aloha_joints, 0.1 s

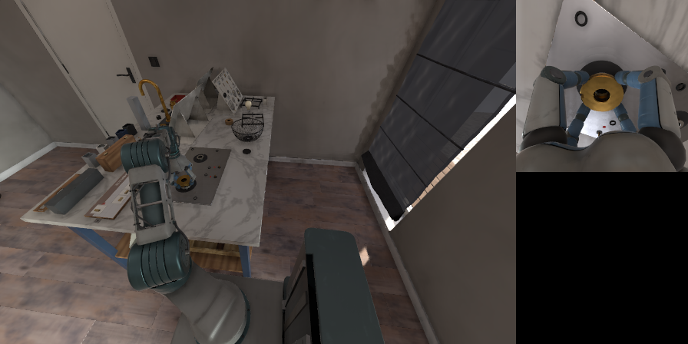R joints 25 41 46 70 0 64 38, 407 -516 902, 0 0 -100, -24 -97 0, 67, tips 0 -42 157, 43 0 157, 0 44 157, -44 0 157. Torso joints 587. Base. Head -83 43. Camera -50 81 1564, 9 -72 -68, -99 -12 0
[0.435, 0.719, 0.802, 1.215, 0.006, 1.124, 0.655, 0.42, 0.000, -0.042, 0.157, 0.043, 0.000, 0.157, 0.000, 0.044, 0.157, -0.044, 0.000, 0.157, 0.587, 0.000, 0.000, 0.000, -1.448, 0.752]

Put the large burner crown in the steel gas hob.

[0.434, 0.722, 0.809, 1.220, 0.006, 1.113, 0.653, 0.32, -0.001, -0.020, 0.150, 0.014, -0.002, 0.146, -0.008, 0.008, 0.141, -0.007, -0.002, 0.141, 0.587, 0.000, 0.000, 0.000, -1.446, 0.752]
